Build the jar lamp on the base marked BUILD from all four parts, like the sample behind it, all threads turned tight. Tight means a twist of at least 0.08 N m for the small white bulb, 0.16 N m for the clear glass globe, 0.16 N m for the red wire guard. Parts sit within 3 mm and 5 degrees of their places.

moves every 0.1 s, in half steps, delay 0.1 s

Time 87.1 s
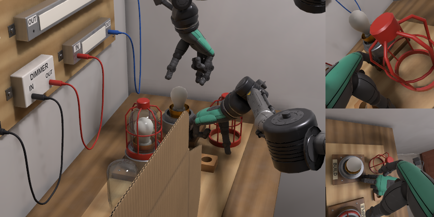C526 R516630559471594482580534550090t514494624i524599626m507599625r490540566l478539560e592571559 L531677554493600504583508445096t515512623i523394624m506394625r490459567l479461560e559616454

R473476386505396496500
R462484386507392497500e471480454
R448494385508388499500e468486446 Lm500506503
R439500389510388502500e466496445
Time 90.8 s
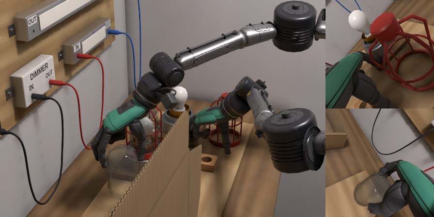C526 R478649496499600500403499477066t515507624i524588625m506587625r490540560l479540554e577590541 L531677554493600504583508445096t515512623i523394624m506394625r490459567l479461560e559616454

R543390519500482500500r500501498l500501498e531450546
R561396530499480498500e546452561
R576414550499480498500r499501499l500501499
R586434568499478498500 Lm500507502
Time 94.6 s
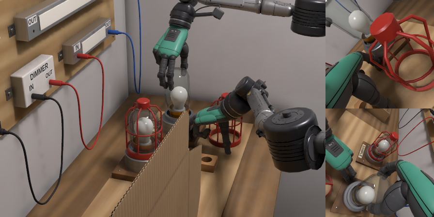C526 R510639577507599511446513417065t515507624i524588625m506587625r490543556l478542551e593591564 L531677554493600504583508444096t515512623i523394624m506393625r490459567l479461560e559616454

R505518511 Lm501506502
R502522510
R497518503t499516499
R494510496
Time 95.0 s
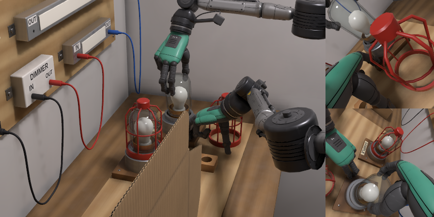C526 R511643578507599512446514417066t516507624i524587625m506587625r490543556l478542551e594593564 L531677554493600504583508445096t515512623i523394624m506393625r490459567l479461560e559616454

R492504492
R494502492498500501500
R499502503493500505500e506498508
R506506513486500508500
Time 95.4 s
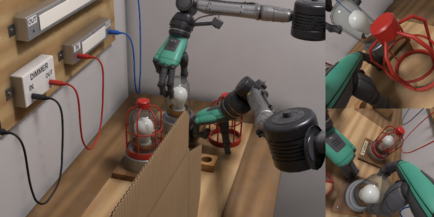C526 R510645577507599511446514417065t515507624i524587626m506587625r490543556l478542551e594594564 L531677554493600504583508445096t515512623i523394624m507394625r490459567l479461560e559616454

R508510518482500510500
R509514520484504509500
R504514514492526506500
R501512506498552501500
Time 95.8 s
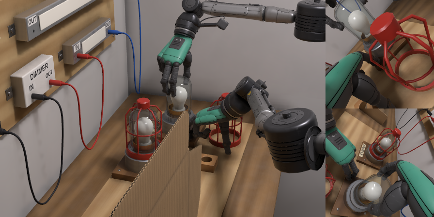C526 R512646579501600502445503416066t515505624i524586625m506586625r490543556l478542551e596595566 L531677554493600504583508445096t515512623i523394624m506393625r490459567l479461560e559616454

R500510504500576500500 Lm500507502
R500510504500590500500e588484547
R502510504498592501500e573474534
R501510502498586501500
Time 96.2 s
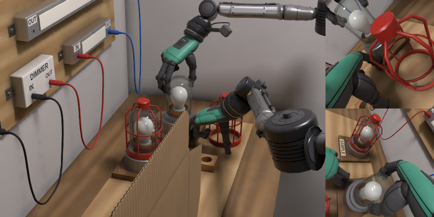C526 R512646580500600501411500454065t515506624i524586625m507586625r490543556l478542551e613594577 L531677554493600504583508445096t515512623i523394624m507393625r490459567l479461560e559616454

R499510503497582499500
R499510503499582498500t502516500
R499508503500582500500 Lm500508501
R498508501500588500500
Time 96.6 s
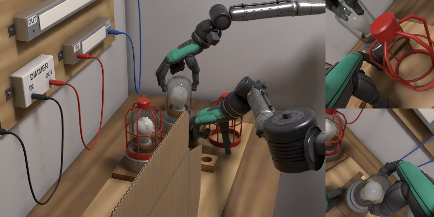C526 R512646580500600500401500515065t514506624i524587625m506587625r490543556l478542551e620589580 L531677554493600504583508445096t515512623i523394624m507393625r490459567l479461560e559616454

R498508501499600498500
R498508501499606498500
R499508503502608499500
R499508503501608497500t503517499i498493500 Lm500508502
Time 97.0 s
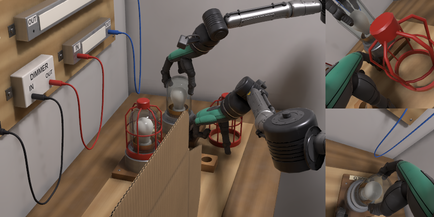C526 R512646580499600499436500576065t514506624i524587625m506587625r490543556l478542551e613588577 L531677554493600504583508445096t515512623i523394624m506393625r490459567l479461560e559616454

R496510502501608497500
R496510502501606497500e408504428 Lm499508503
R497508503501606497500t502516499i499494500m500493499e412508416
R497510503501594497500t501507500i500497500m500496500e423516413
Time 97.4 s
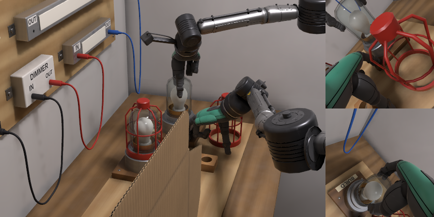C526 R512646580499600500510500600065t515506624i523587625m506586625r490543556l478542551e595589565 L531677554493600504583508444096t515512623i523394624m506393625r490459567l479461560e559616454

R496510502501572497500t500500501i501500500m501500500
R498510501500544500500t500499500i500501500m500501500
R498508501500520500500t501499500i500502500m500502500 Lm500509502
Rt501498500i499502500m500502500
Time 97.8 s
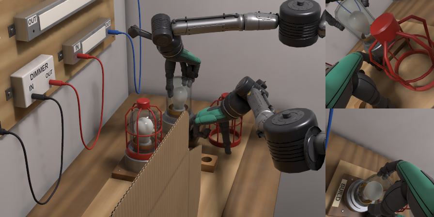C526 R512646580500600500559500580068t514505625i523588625m507588625r490543556l478542551e582592550 L531676554493600504583508444096t515512623i523394624m506393625r490459567l479461560e559616454

R499502503t501497500i500503500m500503500
Rt500492500i500509500m500508500r500500503l500500502
Rt500492500m500508500r500498506l501498505
Rr500496505l501497504 Lm500508502
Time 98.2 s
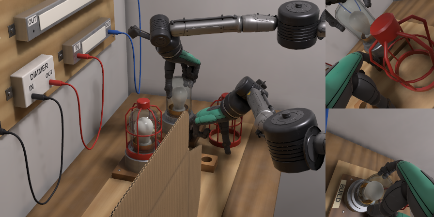C526 R512647580500600500561500579077t515500624i523593625m506592625r490543557l478542551e581592548 L531676554493600504583508444096t515512623i523394624m506394625r490459567l479461560e559616454

Rt500498500r500498505l501498504
R496502502498488501500r500501503l500500503
R497500503494462502500i501500500r500501503
R500500504491434504500r500500502l500500502
